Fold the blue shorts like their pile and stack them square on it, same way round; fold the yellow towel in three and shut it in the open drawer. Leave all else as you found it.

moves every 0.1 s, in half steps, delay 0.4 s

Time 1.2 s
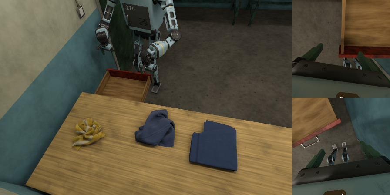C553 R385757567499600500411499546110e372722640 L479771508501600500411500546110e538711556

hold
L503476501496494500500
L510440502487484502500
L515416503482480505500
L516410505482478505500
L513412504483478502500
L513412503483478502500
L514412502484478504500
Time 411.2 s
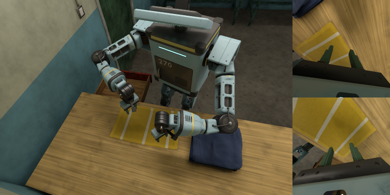C553 R455733392496600504419499441050e412673452 L500737343499600499415499447051e577693344

R529512469497520499500 L475508456495514498500
R509504491 L491502487
L498500501
L499500503500500500500
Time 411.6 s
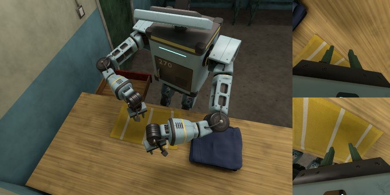C553 R467739380499600501407500464045e421677440 L491740326502600494406500465047e565689344

hold
hold
hold
B500500497
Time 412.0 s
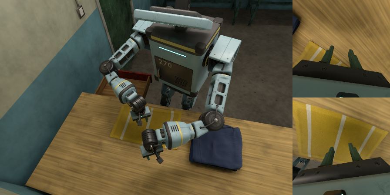C553 R471740376499600500404499472045e424679437 L488740320502600492404500471047e561687345

B500498487
R500500500 B500497473
B501495460
B501493449
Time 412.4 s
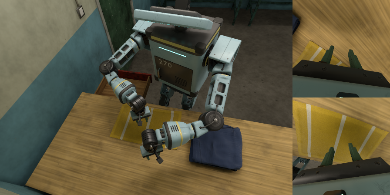C553 R471741376499600500404500472045e424679437 L488741320502600492404500471047e561687345

B501492440
B501492432
B500491428
B500491428
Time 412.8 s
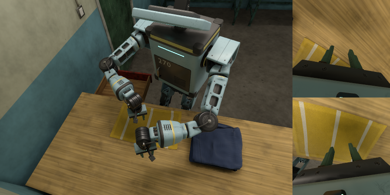C553 R464740382499600500402499479045e422679446 L477741324502600492402500479047e551687344

B501491429
B501492434
B500493442
B500494451
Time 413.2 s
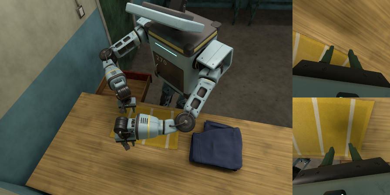C553 R447741399499600500400499499045e419679471 L448741341500600492400500499047e525687346

B501495462
B501497475
B500499489
hold
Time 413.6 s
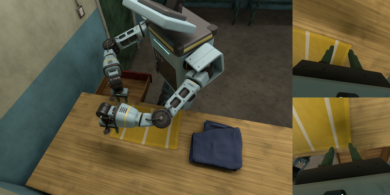C553 R434741421500600500402500520045e422679496 L423741363499600492402500519047e500687352

R502500499500500500500
hold
R498500501
hold
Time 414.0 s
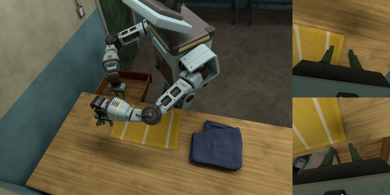C553 R430741430500600500404500528045e424679507 L415741374498600492404500527047e490687356

hold
hold
R499528503499500498500 L500528500501500497500
R496554505499500494500 L497554499502500495500
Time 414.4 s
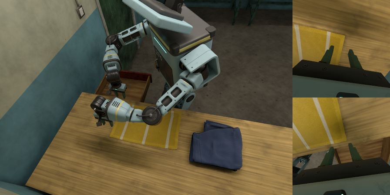C553 R431741430500600500404500528045e424679506 L415741373498600492404500527047e490687356

R495566507499500494500 L497566499501502493500
R494562505497500495500 L496562500499502494500
R496562505497502495500 L498564501501500493500
R496562505497502495500 L500562500502500495500
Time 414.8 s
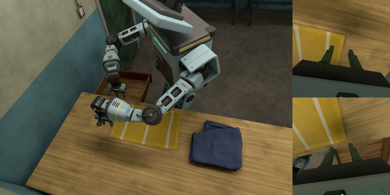C553 R431743430500600500404500527045e424680507 L415743373498600492404501527047e490688357

R497550504 L499548498
R498538501 L499538498
R500532500 L500532500
R502534499e505510493 L501532502
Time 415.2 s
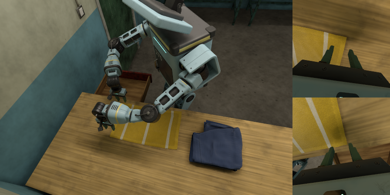C553 R430759431506600498404506528045e427690508 L415759373505600493404507528047e487694365

R500534500 L500532500
R500530500 L500530500
R500518500 L498518501
hold
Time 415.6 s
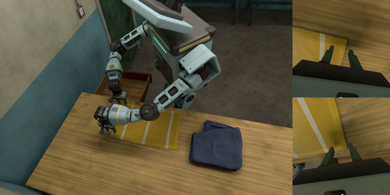C553 R429767432507600498404507528045e429693508 L415766373505600493404507528047e487696368

R500498500500500500500
R500500500
hold
R500502500 L500502500
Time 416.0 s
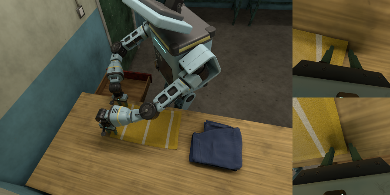C553 R430773432507600498404507528045e430695506 L415773373505600493404507528047e486698371

R500504500 L502506499
R500506500 L502508499
R500508500 L500506500
R500506500 L500506500
R500506500 L500508500
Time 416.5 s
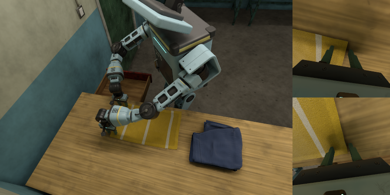C553 R429773432507600498404507528045e430695506 L415773373505600493404507528047e486698371

R502506499 L500508500
R502508499500500500495 L502508499500500500494
R504508498 L504508498
R508508498499500498489 L505508497501500497488
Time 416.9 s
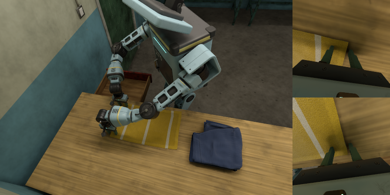C553 R429774432507600498404507528045e430696506 L415774373505600493404507528047e486698371

R512506496 L507508496
R513506498501500497493 L512508496499500498482
R513504498 L513506495
R510504497500500500495 L513506495499500498479
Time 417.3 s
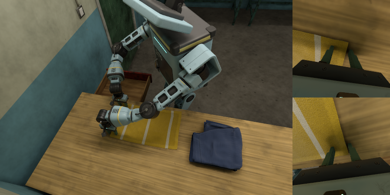C553 R429774432506600498404506528036e430696506 L415774373504600493404506528047e486698372

R508504498 L509504495
R506504499500500500495 L505504497500500500494
R508504498 L507504496
R508504498500500500494 L507506496500500500494
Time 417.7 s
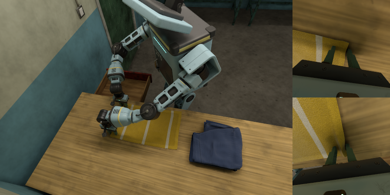C553 R431774431507600498404507528028e431696506 L416774373505600493404507528030e487699370

R508504498 L509506495
R506506499502500499496 L507506496500500500496
R508506498 L508506498
R506506499500500500495 L507506496
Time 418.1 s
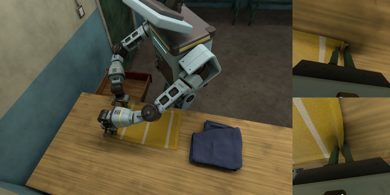C553 R432774431507600498404507528017e431697506 L418774372505600493404507528017e489700368

R507506501500500500495
hold
R503506501 L504508498
hold
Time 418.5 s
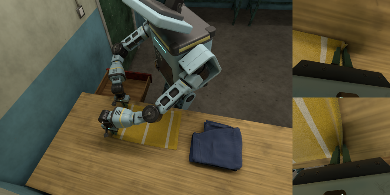C553 R434774430507600498404507528007e431697505 L419774372505600493404506528009e490700366

hold
hold
R503508501
hold
R503506501
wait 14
L504510498
hold
L504508498
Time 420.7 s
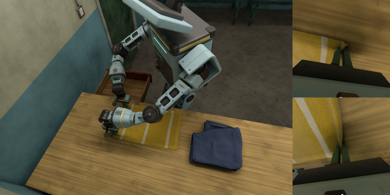C553 R434774430507600498404507529006e431697505 L419774372505600493404506528009e490700366

R503508501
hold
hold
hold
hold
R503506501
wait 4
R501508502
hold
hold
hold
R503506501
hold
R501508502
hold
hold
hold
L504510498
R503506501
L504508498
hold
R501508502
hold
hold
R503506501
hold
hold
R503504501502498499500 L504506498499500498500
R503502501 L504504500
L504504500501500497500
R501502502 L504502498501500497500
R503490501500500496500 L504490498500500496500
R504478500498500492500 L505478497498500492500
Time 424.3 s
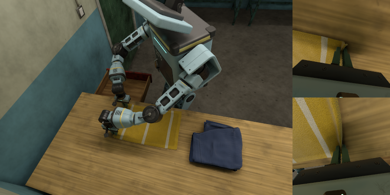C553 R434774430507600498404507528006e431697505 L419774372505600493404507528009e490700366

R509468500499498489500 L508466498496500488500
R514460497498500487500 L513460498495500487495
R516458496495500487500 L516458496495500487500
R514462497495500487500 L518462495496500488500
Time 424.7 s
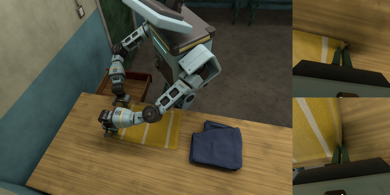C553 R434772430509600498404509528005e430696506 L420773372508599493404510528007e489699366

R510476497 L512478496498500492500
hold
hold
hold
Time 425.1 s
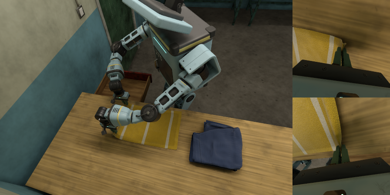C553 R437764430516599496405517527005e429694507 L422764371516598490406518528005e488696365

hold
hold
hold
hold
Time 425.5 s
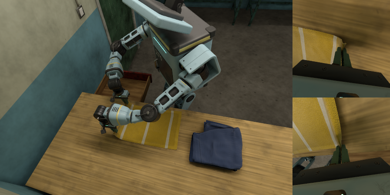C553 R438761429520598495406520527005e429693508 L423761371519598489406521527005e488695365

R502504499
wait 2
L500502500
hold
R503498501 L503500501
R511488499501500502500 L511490499502500504500
R518476495503500505500 L520478494504500507500
R525472492504500507500 L525472492504500507500
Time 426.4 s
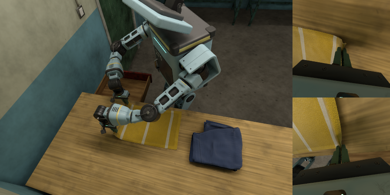C553 R438762429520598495406520527005e429694508 L423762371519598489406521527005e488695365

R526472493504500507500 L528472493502500508500
R524472494502500508500 L526472493503500510500
R524472494502500508500e495480487 L524472494505500509500
R529478494505500509500 L529478494504500507500e536494461
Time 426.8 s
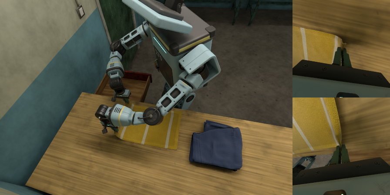C553 R441758428517598496405517527005e428692507 L426758370515598491406517528005e491696360

R532484493505500509500 L534484492502500508500
R534488492502500508500 L535488489502500508500
R533484490502500508500 L533486490503500510500
R534486492503500510500 L534486492504500507500
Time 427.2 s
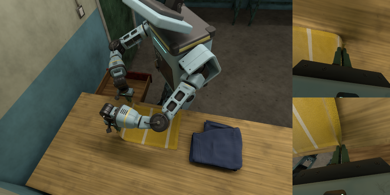C553 R446752427510599497405511528005e428689505 L432752369508599493405510528005e500696351

R534488492503500510500 L536488491504500507500
R536492491503500510500 L536492491503500510500
R536496491504500512500 L537498490504500512500
R536500491504500512500 L537500490504500512500
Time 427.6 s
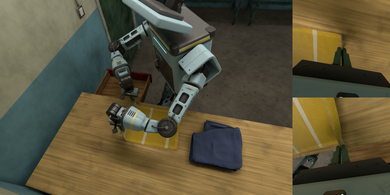C553 R454748425504600499404504528005e428687499 L439749367502600494404503528005e509696343

R537502490504500512500 L536502491504500512500
R538500492504500512500 L536500491504500512500
R534500492504500512500 L533500490504500512500
R520500494 L521500494
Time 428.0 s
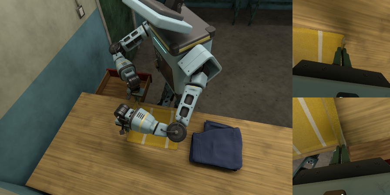C553 R462747423496600502404495528005e430687493 L447747364494600496404495528005e520696337

R506500499 L508500498501500502500
hold
R498500501
hold
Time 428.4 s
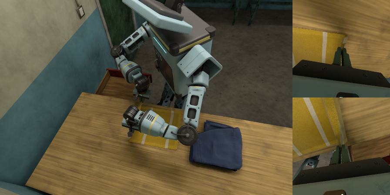C553 R469747421487599504405487528005e434687484 L455747362486599499405487528005e532695332

hold
L499500498
R500498500
hold
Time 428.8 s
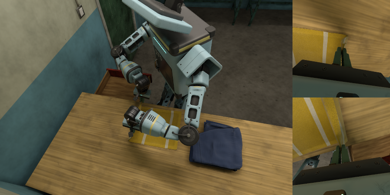C553 R469747421487599504405487528005e434687484 L455747363486599499405487528005e533695331

hold
hold
hold
hold
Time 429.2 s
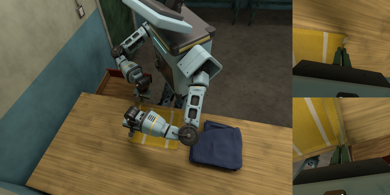C553 R469747421487599504405487528005e435687483 L455747362486599499405487528005e533695331

R498500501 L498500501
R496500502 L494500501 B498501501
R492500502 L490500503 B497502501
R488500504 L488500504 B495503502
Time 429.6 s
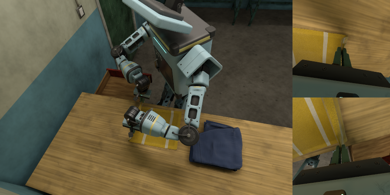C553 R469747421487599504405487528005e435687483 L455747362486599499405487528005e533695331

R484500504 L484500504 B494504502
R482500505 L480500506501502502500 B493505502
R480500506501502502500 L477498507 B492506503
R477500507 L473500509 B491507503
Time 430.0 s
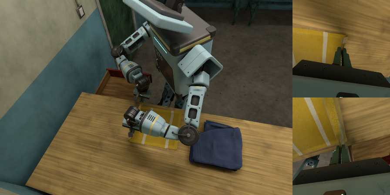C553 R469747421487599504405487528005e435687484 L455747362486599499405487528005e533695332

R473500509500502500500 L471500508 B490507503
R472500507 L469500509498502501500 B489507504
R469500509500502500500 L465498511 B488508505
R470500511 L465500511500502500500 B488508504
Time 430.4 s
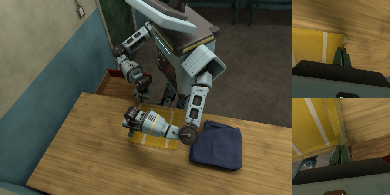C553 R469747421487599504405486528005e437686485 L455747362485599499405486528005e534696333

R467500510500502500500e489488522 L464500509 B487509504
R465500511 L461500511501502502500 B487509505
R465498511500502500500 L462500513 B487509505
R465500511 L462500513498502501500 B486509504
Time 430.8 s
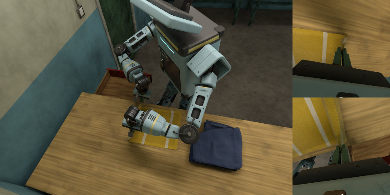C553 R469747421487599504405487528005e440685486 L455747362485599499405486528005e534697334

R465500511499502503500 L461498511498502501500 B486509504
R467500510499502503500 L463500510e465492516 B487509505
R467500510500502500500 L463500510501502502500 B488509505
R468500507500502500500 L464500509 B488508504
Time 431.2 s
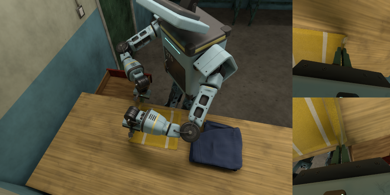C553 R469747421488599504405487527005e445683489 L455747362485599499405486528005e535697338

R468500507500502500500 L467498510500502500500 B488508504
R471500510500502500500 L470500511 B489507504
R475498508 L471500508 B490507503
R477500507 L472500507 B491506503
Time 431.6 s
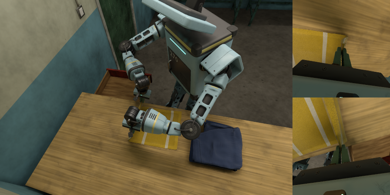C553 R469747421487599504405487528005e449683490 L455747362485599499405486528005e536696340

R479500506500502500500 L477500507501502502500 B492505503
R480500506 L480500506 B493505503
R485500506 L482498505 B494504502
R490500503 L486500503 B495503501
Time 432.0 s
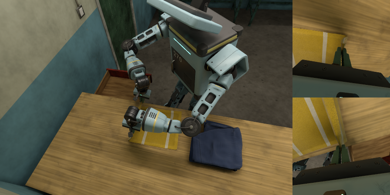C553 R469747421487599504405487528005e453682492 L455747362485599499405486528005e537695343

R492500502 L490500503 B497502501
R494500501 L495500503 B499501501
hold
hold
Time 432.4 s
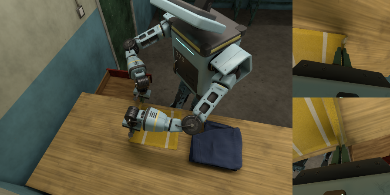C553 R469747421487599504405487528005e456681492 L455747362485599499405486528005e538695345

hold
L500500500500502500500
hold
hold
